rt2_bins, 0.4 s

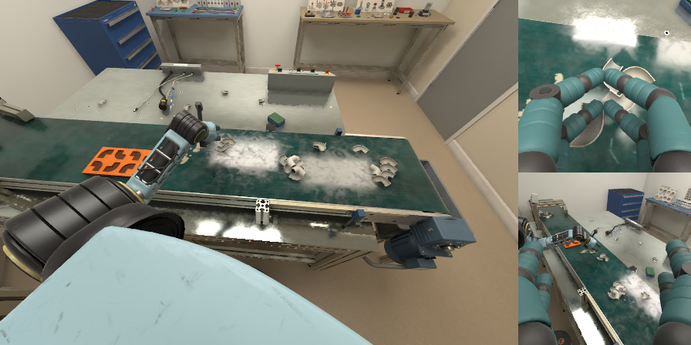R 366 -214 533, 17 97 -16, 98 -16 9, 112, tips 19 -66 131, 19 66 131, -19 66 131, -19 -66 131. L 456 450 98, 58 37 -73, 54 -84 1, 0, tips 19 6 130, 19 -7 130, -19 -9 130, -19 6 131. Base. Head 30 55. Camera 115 36 560, 50 29 -82, 50 -87 0

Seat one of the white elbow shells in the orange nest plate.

0 128 128 128 128 128 128 0 128 128 128 128 128 128 128 128 128 128 128 128 75 203 121 127 129 114 255 128 128 128 128 128 128 128 128 128 128 128 128 128 128 128 128 128
